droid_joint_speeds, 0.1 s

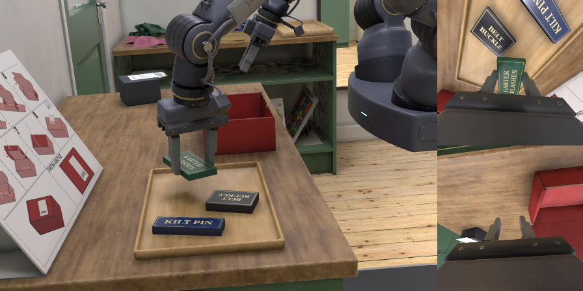R joints -14 15 -9 133 99 -19 -103, 425 -199 136, 50 -1 -87, 1 100 0, 41. L joints 4 47 -27 73 13 56 -95, 566 354 72, 7 -16 -98, 92 40 0, 53. Torso joints 489. Base. Camera 540 1277 407, -2 -95 -31, -100 4 -6

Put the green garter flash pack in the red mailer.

[0.00, 0.00, 0.00, 0.00, 0.00, 0.00, 0.00, 0.63, -0.49, -0.35, -0.26, 0.74, 0.02, -0.36, 0.82, 0.57, 0.000, 0.000, 0.000, 0.00]
